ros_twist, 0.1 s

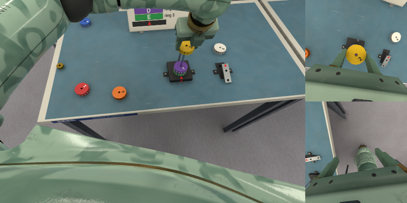R 340 -423 186, 0 0 -100, -84 -54 0, 110. L 540 -18 165, 30 10 -95, 32 -95 0, 56. Base. Head 12 64. Camera 123 13 543, 42 9 -90, 22 -98 0

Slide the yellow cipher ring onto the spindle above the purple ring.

right_twist: {linear: {x: 0.000, y: 0.000, z: 0.000}, angular: {x: 0.00, y: 0.00, z: 0.00}}
right_gripper: {position: 0.110}
left_twist: {linear: {x: -0.010, y: 0.002, z: -0.026}, angular: {x: 0.00, y: 0.00, z: 0.00}}
left_gripper: {position: 0.046}
cmd_vel: {linear: {x: 0.000, y: 0.000}, angular: {z: 0.00}}
head: {pan: 0.00, tilt: 0.00}
